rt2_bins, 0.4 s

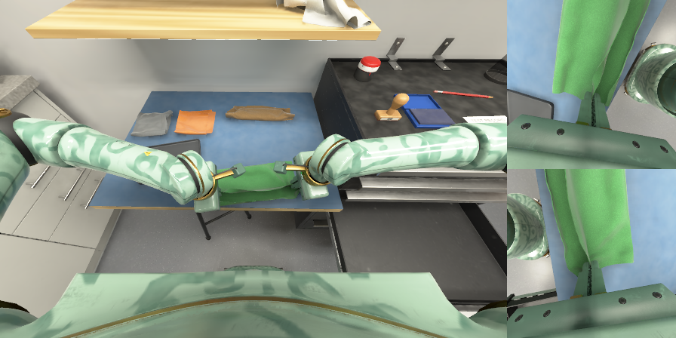R 388 -124 850, 26 13 -96, 95 15 28, 3. L 360 105 850, 29 -4 -96, -95 -14 -28, 3. Base. Head 0 58. Camera 159 0 1301, 53 0 -85, 0 -100 0

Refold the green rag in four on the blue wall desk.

0 127 128 127 128 129 128 241 128 128 127 128 129 128 241 128 128 128 128 128
